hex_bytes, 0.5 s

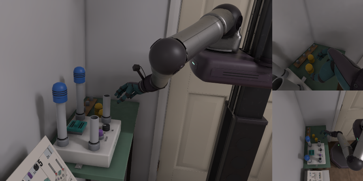R -50 445 977, -70 71 -11, -16 -1 99, 56, tips 15 11 124, 24 82 126, 6 82 125, -10 40 66, -22 39 60. Base. Camera 584, 3 38 93, 100 -8 0

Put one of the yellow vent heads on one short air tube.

7F287F9FB8057CB7F669D800800800800800800800800800800800800800800800800800800
